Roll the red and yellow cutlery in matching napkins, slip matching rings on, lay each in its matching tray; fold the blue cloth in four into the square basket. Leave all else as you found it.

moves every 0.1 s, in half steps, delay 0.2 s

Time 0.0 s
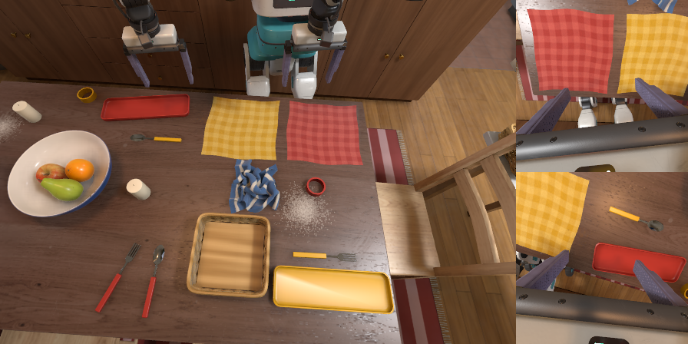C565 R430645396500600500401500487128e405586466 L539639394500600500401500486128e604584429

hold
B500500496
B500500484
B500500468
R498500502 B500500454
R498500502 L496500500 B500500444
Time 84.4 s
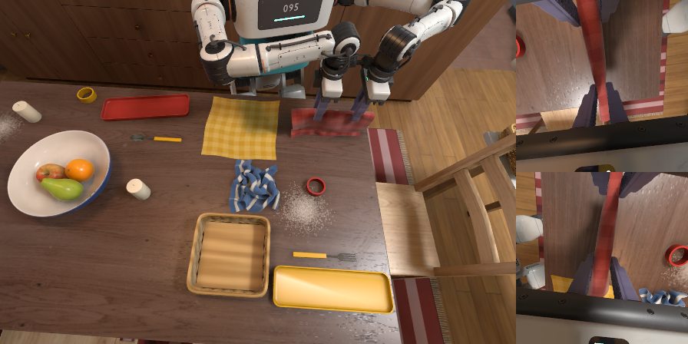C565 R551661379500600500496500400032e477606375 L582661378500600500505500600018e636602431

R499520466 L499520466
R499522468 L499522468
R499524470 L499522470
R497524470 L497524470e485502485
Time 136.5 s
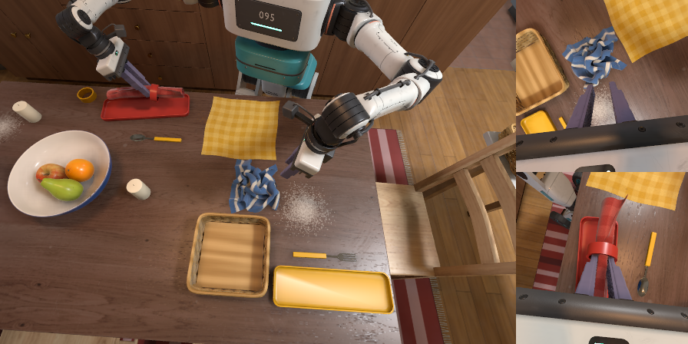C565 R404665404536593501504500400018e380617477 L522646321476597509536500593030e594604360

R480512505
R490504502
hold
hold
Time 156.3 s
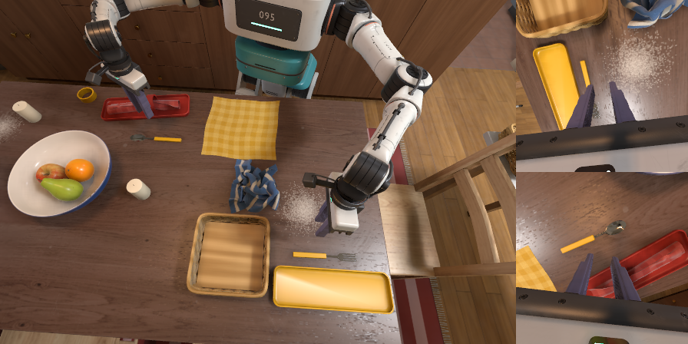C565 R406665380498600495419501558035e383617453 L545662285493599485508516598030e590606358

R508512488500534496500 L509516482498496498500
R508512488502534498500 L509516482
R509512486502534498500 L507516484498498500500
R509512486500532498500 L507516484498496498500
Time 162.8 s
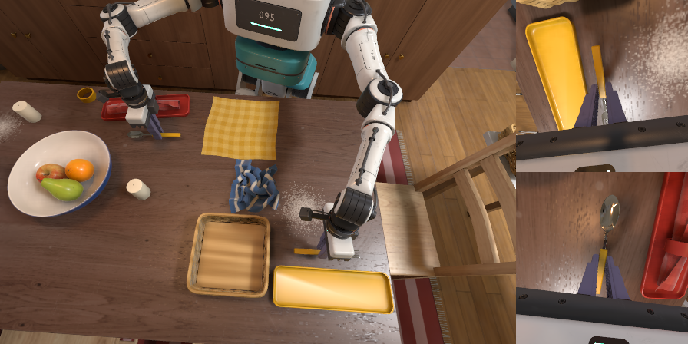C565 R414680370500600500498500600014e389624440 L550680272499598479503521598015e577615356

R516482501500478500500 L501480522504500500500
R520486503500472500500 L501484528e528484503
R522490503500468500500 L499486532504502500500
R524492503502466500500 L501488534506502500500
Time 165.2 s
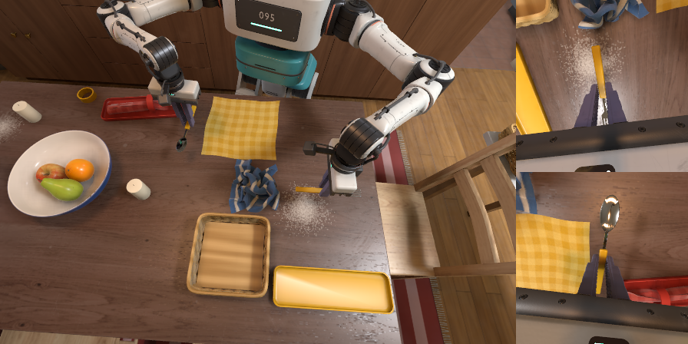C565 R444666372500600500400500509014e395615428 L550661313500600499505501600015e604607363

R526506501500466500500 L491500536
R524506499500466500500 L491502536
R524506499500466500500 L493502536
R524506499500468500500 L491502536
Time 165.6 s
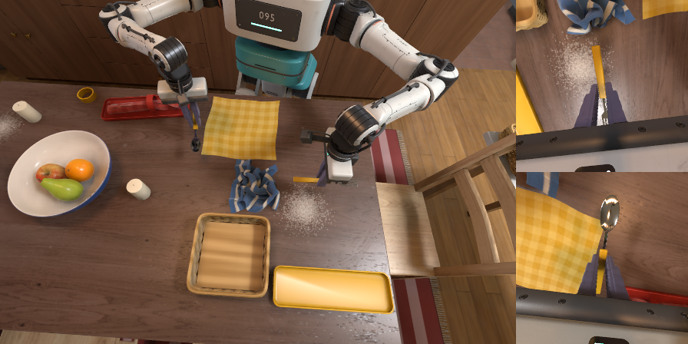C565 R450667372500600500402500483014e397616425 L548661321500600500504500600015e607607365

R524506501500468500500 L491502534
R524508501500466500500 L491502534
R526508499500466500500 L491502536
R526506499500466500500 L491502536e506492504
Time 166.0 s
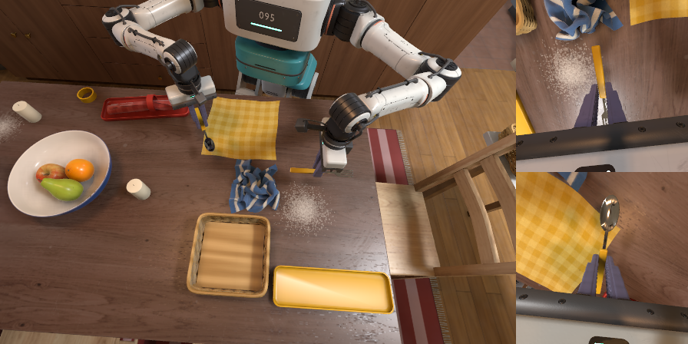C565 R455668372500600500409500458014e400617421 L547662328500600500504500600015e610608366

R524506501500466500500 L491502536
R524506501500466500500 L491500534
R526506499500468500500 L491502534
R526506499500468500500e515496487 L491502536
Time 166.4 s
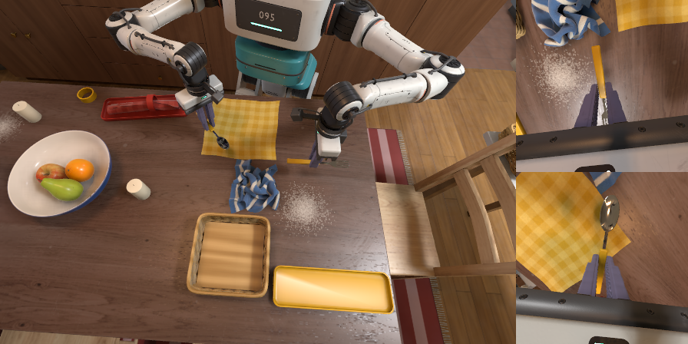C565 R461670372500600500424500435014e403617418 L544662336500600500504500600015e612607367

R524508501500466500500 L491502536
R524508501498466498500 L491502536
R524508499498466498500 L491502536
R524504499500466500500 L491500536
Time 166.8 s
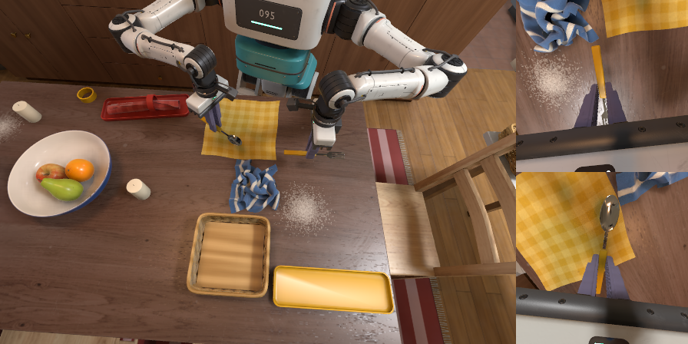C565 R466672372500600500443500418014e406617415 L542662344500600500504500600015e613606368

R526506501500466500500 L493502534
R526506499500468500500 L493502534
R524506499500468500500 L491502534
R522506501500470500500 L491502532
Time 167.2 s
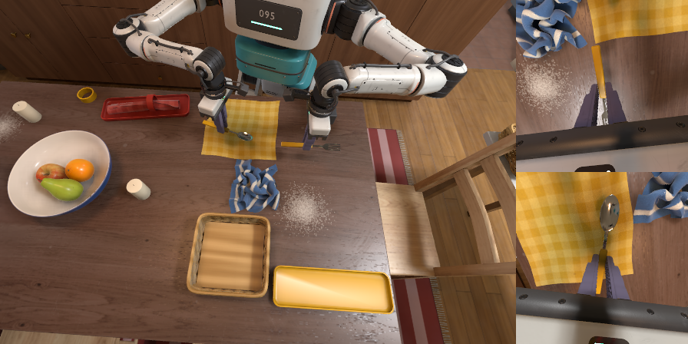C565 R472673372500600500467500406014e409618413 L541663352500600500504500600015e613606368

R520506501500472500500 L493502530502500500500
R514504499500480500500 L493500522
R508502498500490500500 L496500512
R504500500500496500500
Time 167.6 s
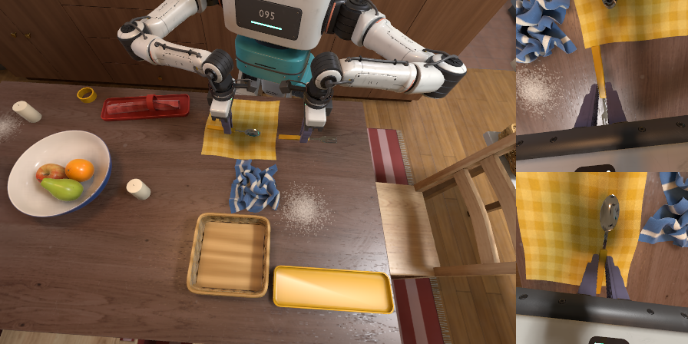C565 R477674372500600500489500401014e413619410 L539663359500600500504500600015e613606368

R502500502500498500500
L500500500
R500500500
hold
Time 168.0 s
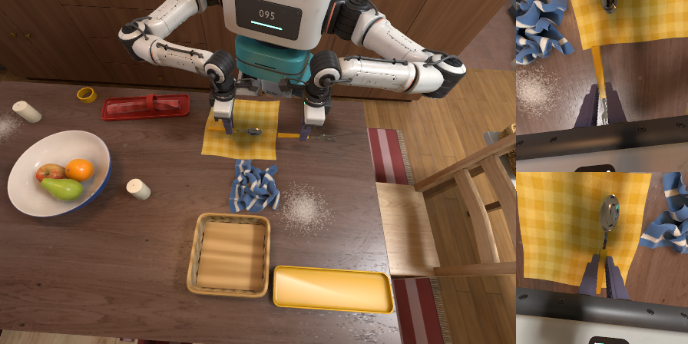C565 R478674372500600500492500400014e413619410 L538663360500600500504500600015e612606367

R500502500
R500506500
R500514500500498500500
R500520500
R500524500
R500526500500498500500
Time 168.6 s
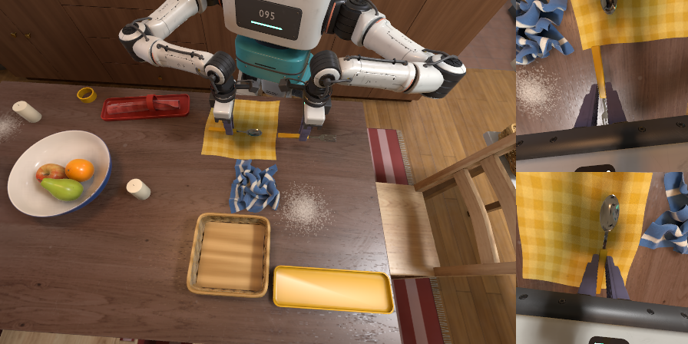C565 R478676372500600500493500400014e413620410 L538663360500600500504500600015e612606367

R500528500
R500530500498498500500
R500526500498498500500
R500520500500498500500
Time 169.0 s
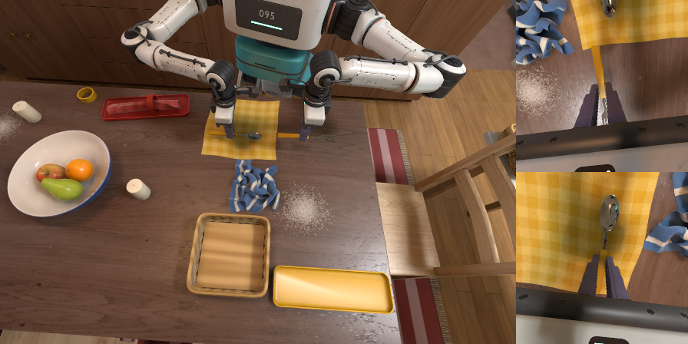C565 R478682372500600500494500400014e413623410 L538663360500600500504500600015e612606367

R500514498
R500510500
R500504500
hold
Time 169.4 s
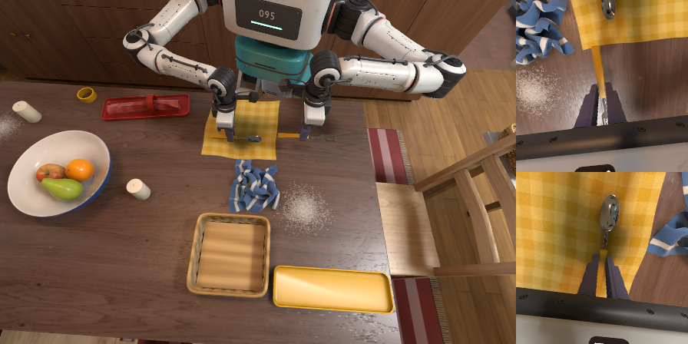C565 R478687372500600500495500400014e413626411 L538663360500600500504500600015e612606367

hold
hold
R500500500500498500514
hold
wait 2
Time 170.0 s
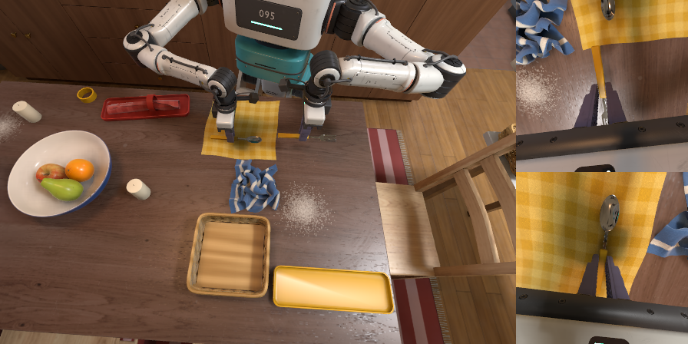C565 R478687372500600500496500400014e413626411 L538663360500600500504500600015e612606367

hold
hold
hold
hold
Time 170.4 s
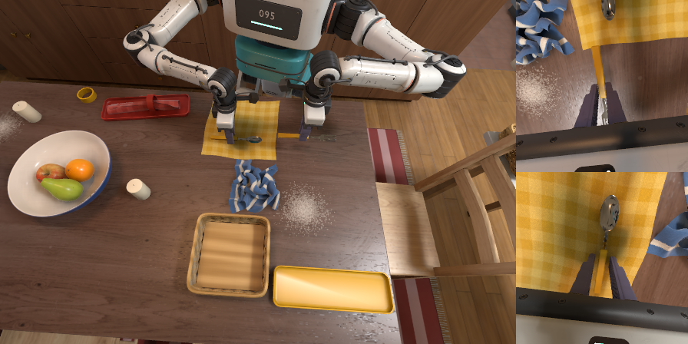C565 R478687372500600500496500400028e413626411 L538663360500600500504500600015e612606367

R498494500 L498500500
R498486502 L492500502
R498474502e496480498 L486502503
R494464500 L480502505
R488458500 L472502507498500500500
R480458499 L464504509
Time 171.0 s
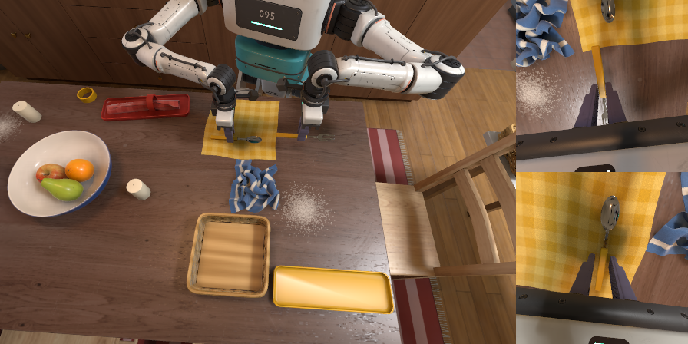C565 R477684372500600500496500400028e413624411 L537664360500600500504500600015e611607366

R468466497 L453508512496500500500
R456474496 L445510512494500502500e449488480
R444478496 L439510514494500502500
R442482498500500500497 L437510513494500502500
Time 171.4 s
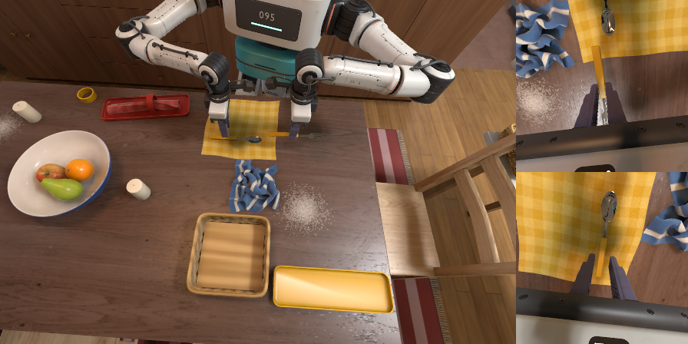C565 R473676372500600500496500400028e410619412 L529665362500600498504502600015e603607363

R440484498 L437512515494500502500
R440482496 L435512515494500502500
R440482496 L435512513494500502500
R440484496 L437512513492500502500
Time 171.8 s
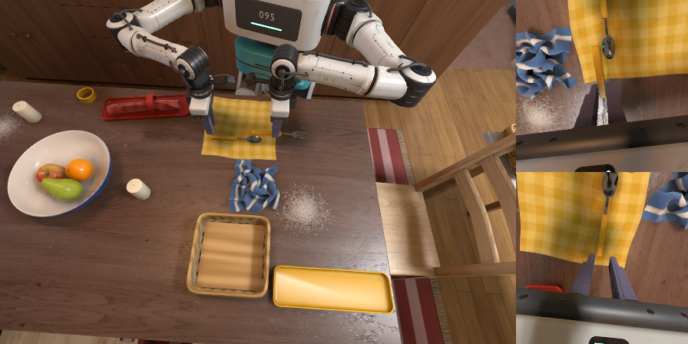C565 R460671371500600500496500400025e403617419 L515667365500600494504506600015e589605358

R444484498 L437512513492500500500
R450486498 L439514514494500500500
R464490497 L445516512496500502500
R478494497 L454518508496500502500
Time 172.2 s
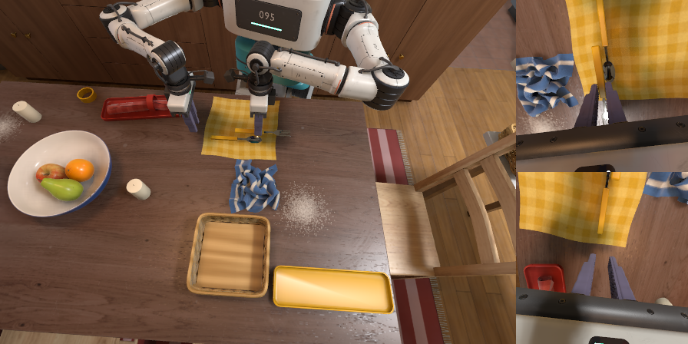C565 R447667371500600500496500400025e397616425 L501670368500599488504512599015e573605356

L458520506496500502500e458502504
R496500500 L460522506496500502500
L460522506496500502500
L462522506496500500500
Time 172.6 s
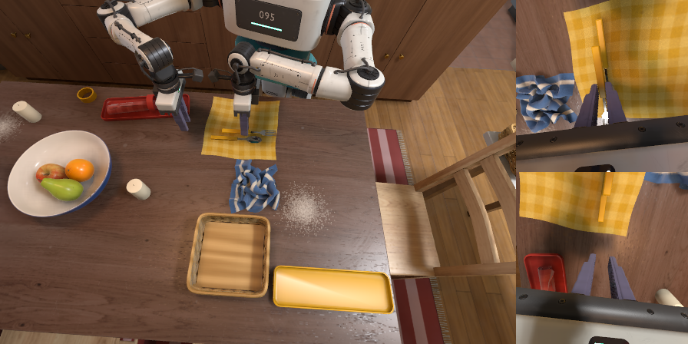C565 R441666370500600500496500400025e395615427 L490674370500599485504515599015e561606357

L466520505496500500500
L470516505
L478512505498500502500
L486508501
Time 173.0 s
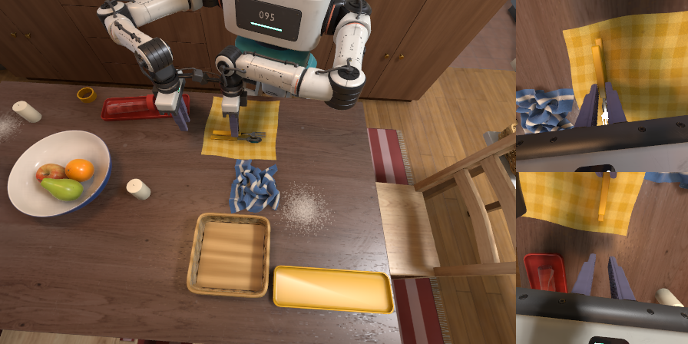C565 R441666370500600500496500400025e395615427 L481679372500598482504518598015e552608359

L494504500
hold
hold
hold
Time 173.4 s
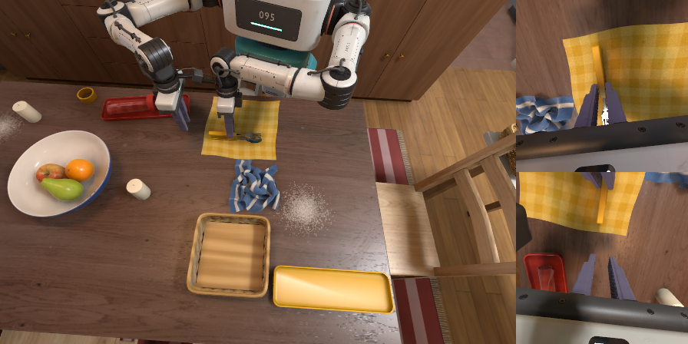C565 R441666370500600500496500400025e395615427 L478681372499598481504519598015e549609359

L502502500
L502508500
L504510498
L504510498
L502510498
L502508498
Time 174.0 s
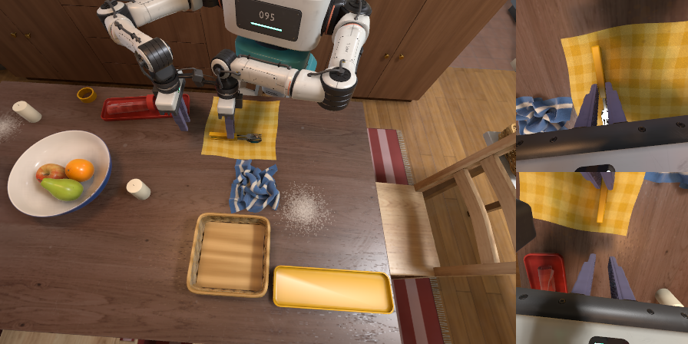C565 R441666370500600500496500400025e395615427 L478682372499598481504519598015e549610359

L502504498
hold
hold
L500500500500500500511
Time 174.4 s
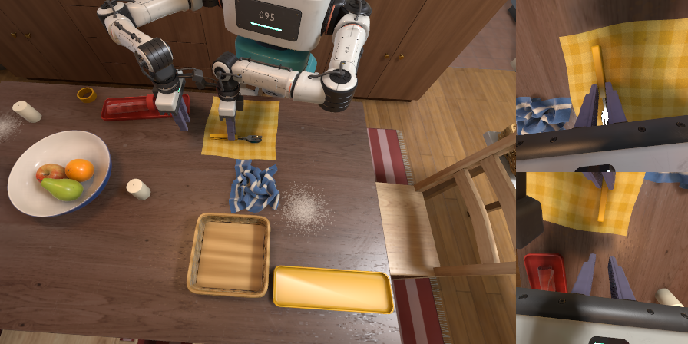C565 R441666370500600500496500400025e395615427 L479684372499598481504519598015e550611359

hold
hold
hold
hold
hold
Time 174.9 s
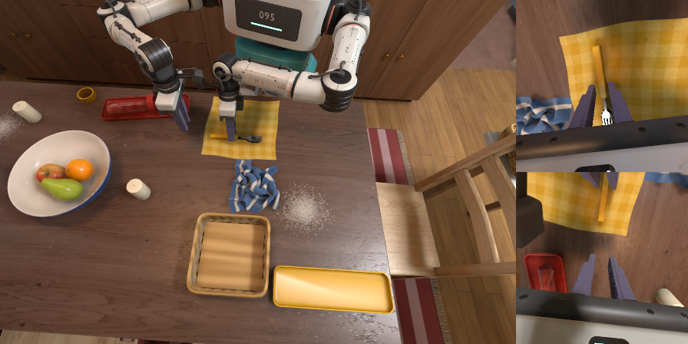C565 R441666370500600500496500400025e395615427 L479684372499598481504519598026e550611359

L500494502
L502486502
R502498498 L506472500
R504498496 L510462496
R510500488 L514460489502500498500
R515500479 L519464481506500498500
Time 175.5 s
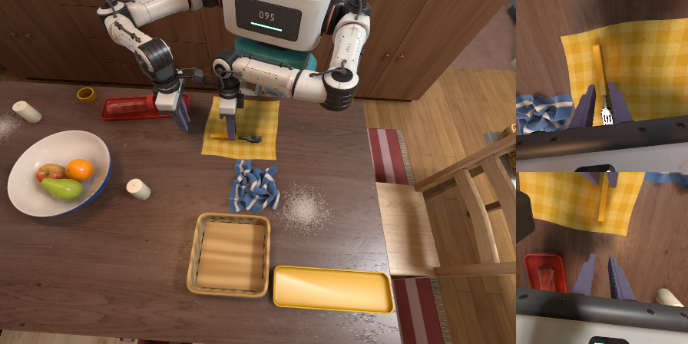C565 R441666370500600500496500400025e395615427 L479681372499598481504519598026e550609359

R523498471e523490473 L525472467508500500500e536484493
R529498465 L530478459508500500500
R532498461 L532482455508500500500
R530498459 L532482453508500498500
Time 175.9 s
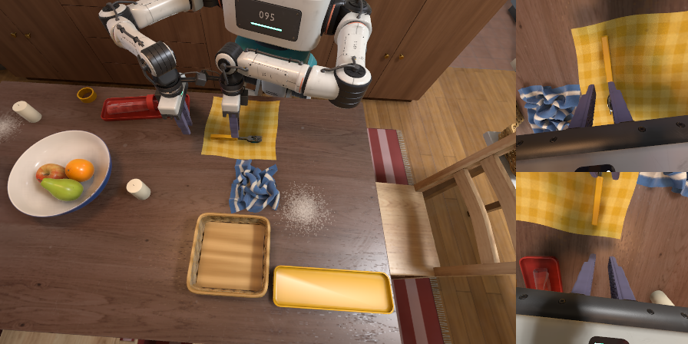C565 R445665366500600500496500400025e399614423 L483673367499599485504515599026e556606358

R530498461 L532482453508500498500
R532498461 L532482453508500500500
R532498459 L532484453508500500500
R530498461 L532484453508500498500
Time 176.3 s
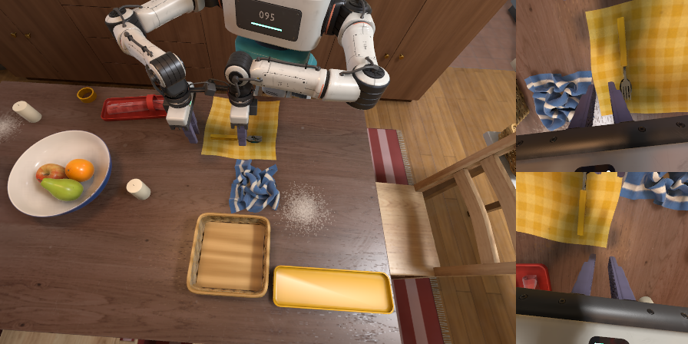C565 R452665357500600500496500400025e406613415 L491668357500600491504509600026e566605356

R527498465 L528484459508500498500
R525498469 L525486465506500500500
R517500479 L519490473504500500500
R509500486 L511494484
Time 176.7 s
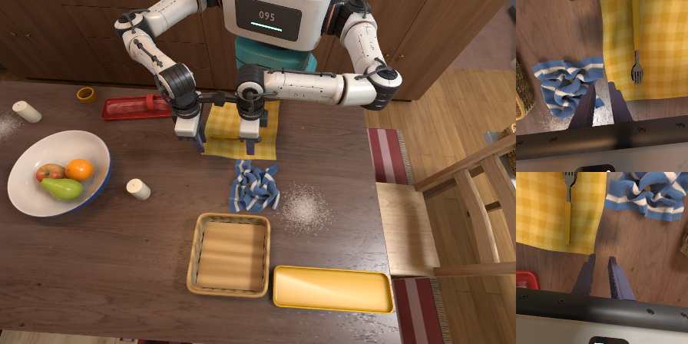C565 R458665348500600500496500400025e415612408 L497665347500600498504502600026e572605356

hold
hold
R502500500
hold
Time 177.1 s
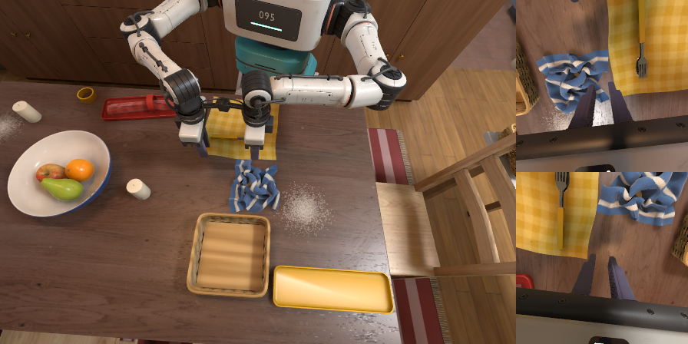C565 R461664345500600500496500400025e419612406 L500663343500600500504500600026e574605356

B499500500
R500500500 B490500500
L500500500 B476500500
L502498502500500500500 B465500499
B465500499
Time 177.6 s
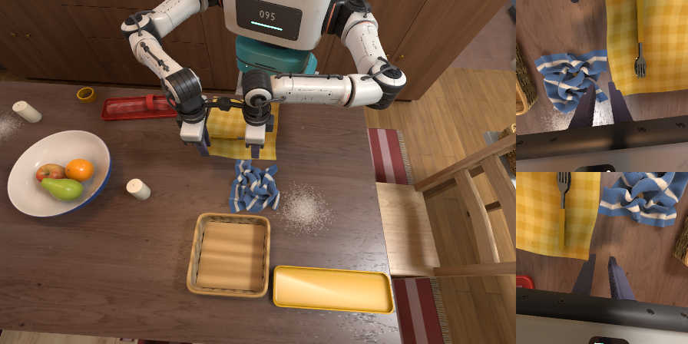C565 R462665347500600500496500400025e419612407 L501664346500600500504500600026e574605358

L500500500 B476500500
hold
hold
hold
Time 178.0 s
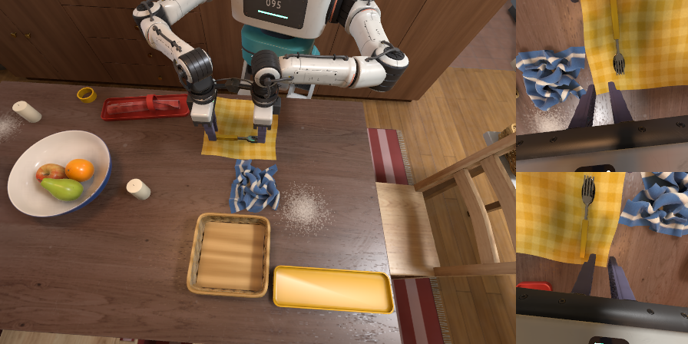C565 R466664360500600499496499400025e424612420 L505663359500600500505500600026e579605371

hold
hold
hold
R500506500 L500508500
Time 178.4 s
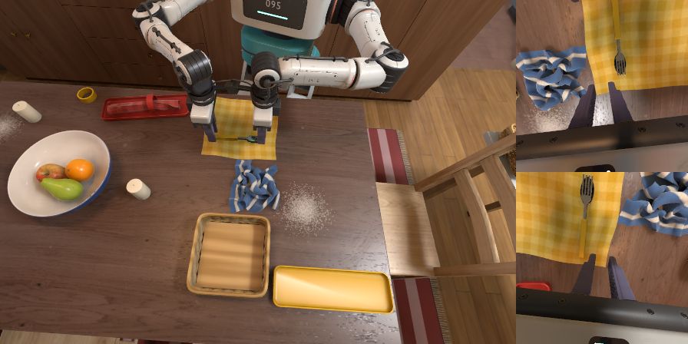C565 R466664359500600500496500400025e424612420 L505663358500600500504500600026e579605370

R500516500 L498516500
R500530500 L498532498
R502542498 L498546496
R502552498 L496556494
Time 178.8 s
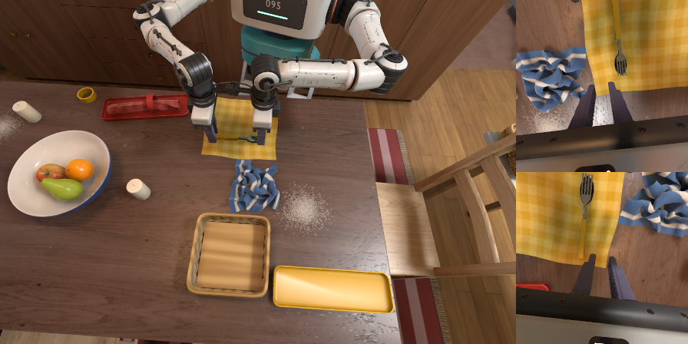C565 R466667359500600500496500400025e424613420 L505666357500600500504500600026e578606370

R500558498 L496560494
R500554500 L496556496
R500544500 L498546498
R500534500 L498536500
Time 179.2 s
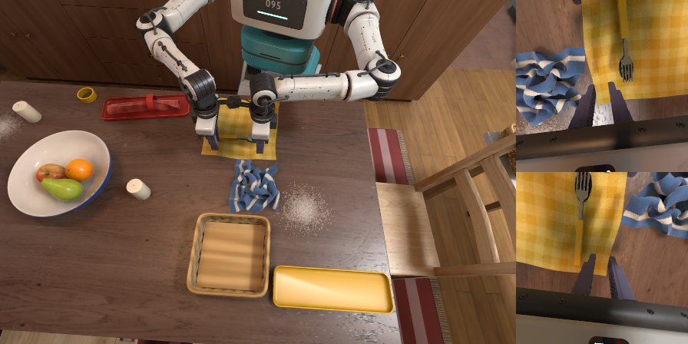C565 R466679359500600500496500400025e424619421 L504678356500600500505500600026e578612370

R500528500 L498528500
R500522500 L500522500
R500518500 L500516500e500502500
R500512500 L500510500e500498500
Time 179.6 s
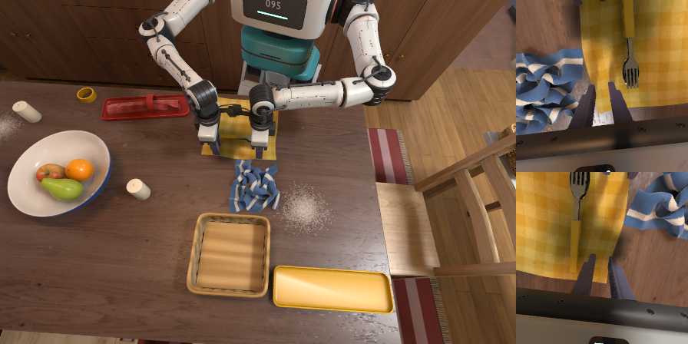C565 R466686359500600500496500400025e423623421 L504686356500600500504500600026e578617370

R500508500 L500506500
L500502500500500500497
R500502500500500500497
R500502500500500500509
L500502500500500500496
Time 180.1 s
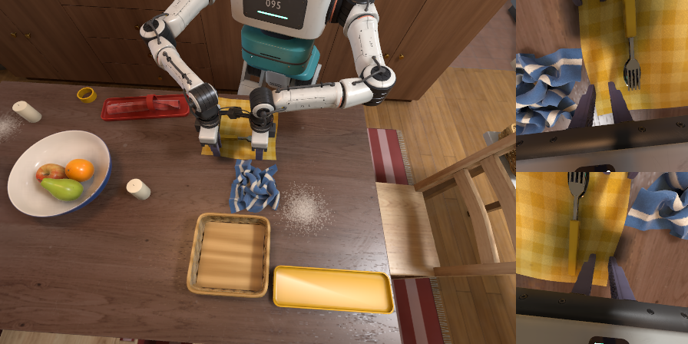C565 R466688359500600500496500400025e424624421 L504688356500600500504500600026e578617370

hold
hold
hold
hold
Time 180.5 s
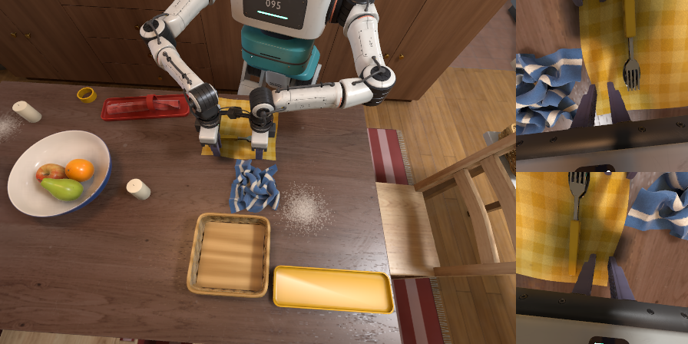C565 R466688359500600499496499400024e424624421 L504688356500600500504500600022e578617370

R500502500502500500495 L500502500500500500497
L500502500500500500496
R500502500500500500500
hold
hold
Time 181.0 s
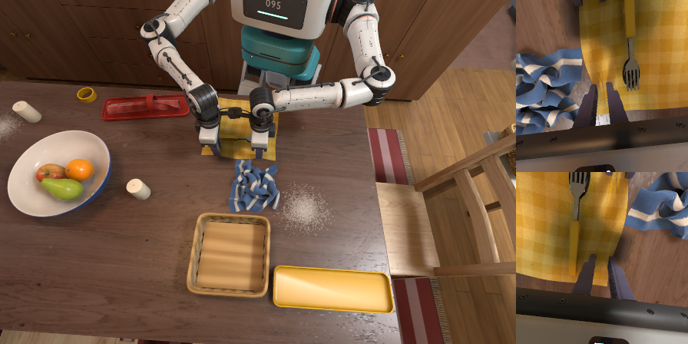C565 R466688359500600500496500400024e424624421 L504688356500600500504500600018e578617370

hold
R500502500500500500496 L500502500502500500497
R500502502 L500502502500500500496
R500502504500500500496 L502502504500500500497
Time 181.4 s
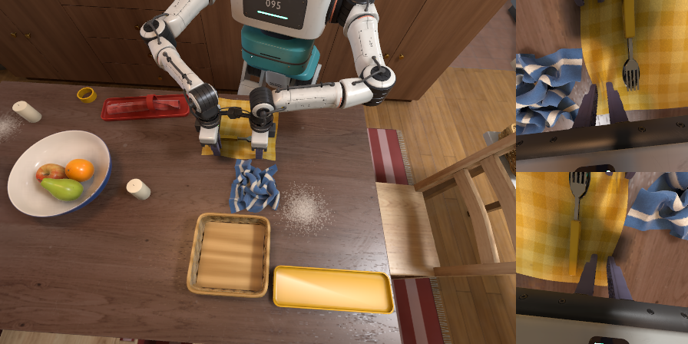C565 R466688359500600500496500400015e424624421 L504688356500600500504500600015e578617370

R500502506 L502502506
R500502504500500500497 L500502504500500500496
R500502504 L500502504
R500502504502500500497 L500502506500500500497
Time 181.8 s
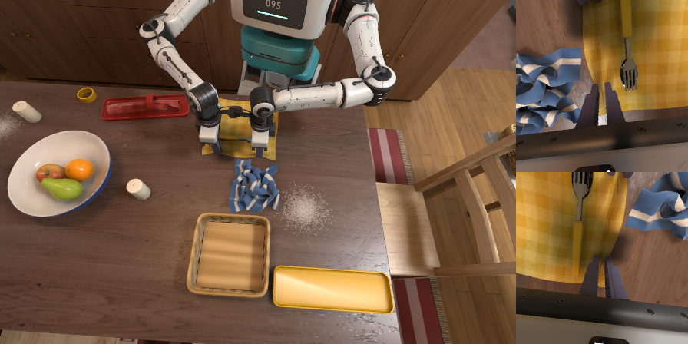C565 R466688360500600500496500400007e423624421 L504688357500600500504500600006e578617370

R500502506 L500502506
R500502506500500500500 L500502504
R500502506 L502502504
R500502504500500500497 L502502504
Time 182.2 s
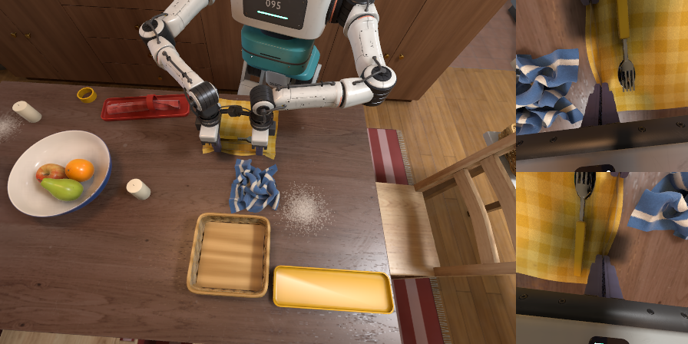C565 R466688361500600500496500400002e423625422 L504688358500600499504501600002e578617370

L500502504
R500502502
R500502502500500500504
hold
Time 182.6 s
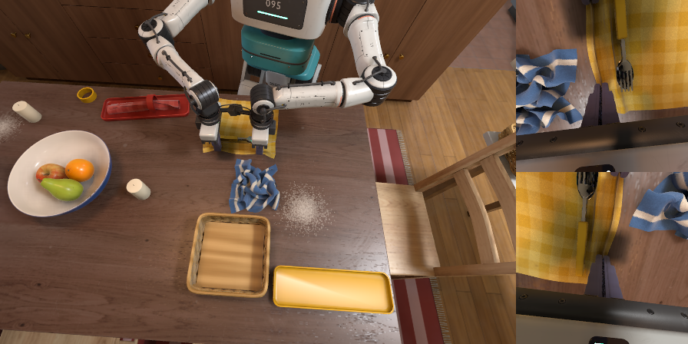C565 R466688362500600500496500400002e422625422 L504688359500600500504501600002e578617370

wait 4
R500500500 L500500500
R500496500 L500496502
R500488502 L500488504
R500480504 L500480504
R500478506496500500500e488484506 L500478506496500500500
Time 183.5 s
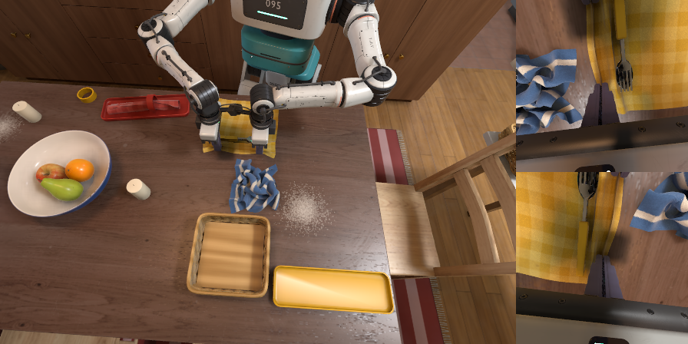C565 R466688362500600500496500400002e422625422 L504688359500600500504500600002e578617370

R502478510492500500500 L502480510492500500500
R502482512488500500500 L502482512488500500500
R500484512484500501500 L501484514484500501500
R499486514482500501500 L501488516482500501500
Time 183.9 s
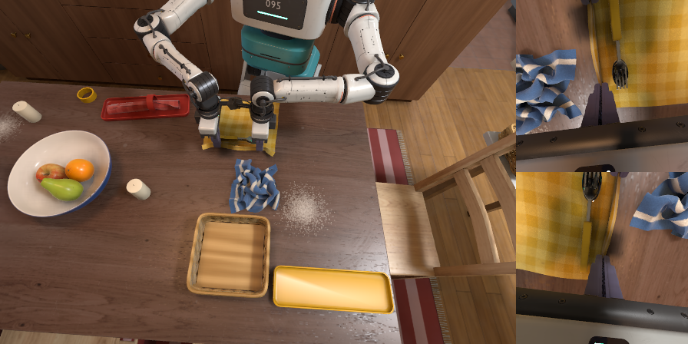C565 R466683363500600496496496400002e419622424 L504683361500600497504503600002e579615370

R501486516480500501500 L501488518480500501500
R501490516480500501500 L499490518480500499500
R499494516480500501500 L499494518480500499500
R499498518480500499500 L501496520478500501500e486484501
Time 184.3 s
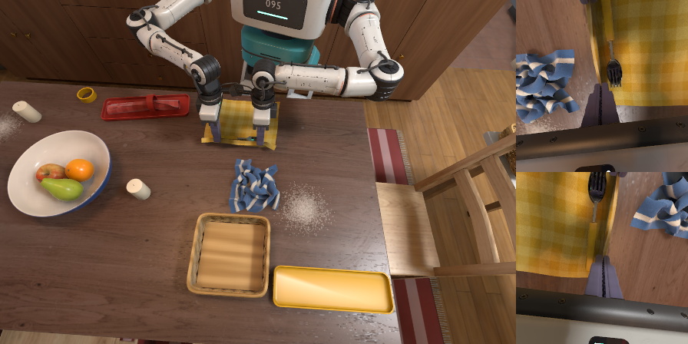C565 R467680366499598482496482402002e412622429 L504680364499598483504518598002e580612370

R501498518478500499500 L501496520478500501500
R501500518478500501500 L501500520478500501500
R501502518480500501500 L501504518480500501500
R499506518480500501500 L499506518480500501500
